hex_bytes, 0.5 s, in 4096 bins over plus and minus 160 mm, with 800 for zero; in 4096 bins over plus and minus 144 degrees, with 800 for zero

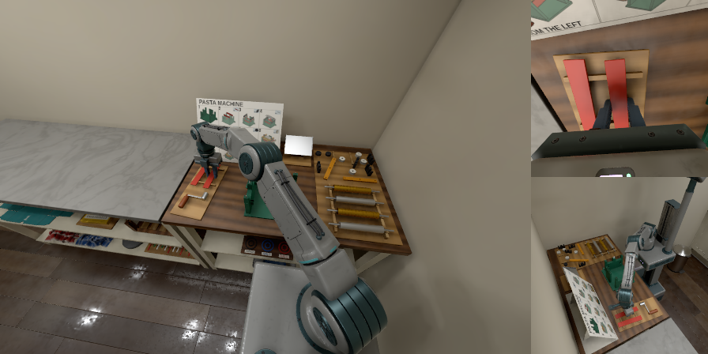R -256 633 565, -2 99 -14, 98 0 -20, 27. Base. Camera 657, 0 75 66, 100 0 0

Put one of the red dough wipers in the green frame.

7B586D5E07D98277DEFFB800800800
